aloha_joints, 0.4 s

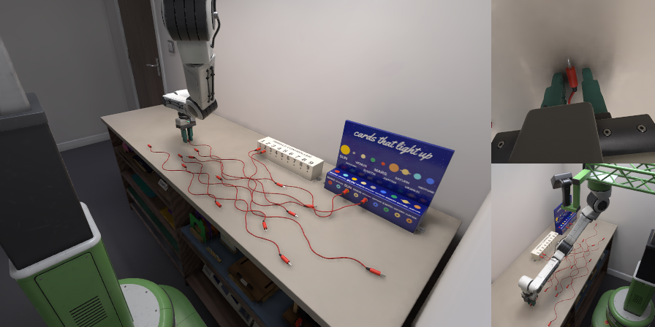R joints -50 35 -47 59 25 -86 -8, 548 520 14, 0 0 -100, 99 11 0, 25. Torso joints 585. Base. Camera -31 -629 576, 57 66 -50, 76 -65 0
[-0.869, 0.615, -0.818, 1.034, 0.439, -1.494, -0.131, 0.27, 0.585, 0.000, 0.000, 0.000]

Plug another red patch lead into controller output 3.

[-0.869, 0.614, -0.818, 1.034, 0.438, -1.493, -0.131, 0.00, 0.585, 0.000, 0.000, 0.000]
